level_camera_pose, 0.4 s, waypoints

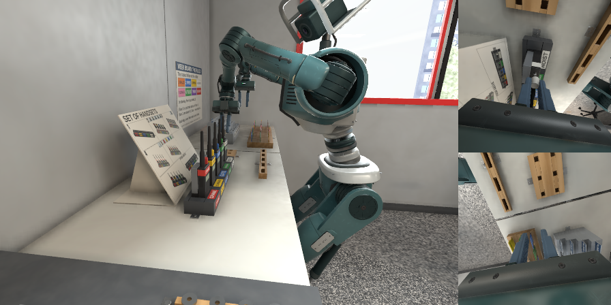R 78 94 1339, 0 100 0, -99 0 16, 26. L -16 180 1047, -6 95 -29, 97 -1 -23, 14. Base. Camera 346, 0 26 97, 100 -2 0
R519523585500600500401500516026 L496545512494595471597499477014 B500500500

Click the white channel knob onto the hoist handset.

L496546512494596471597499477000
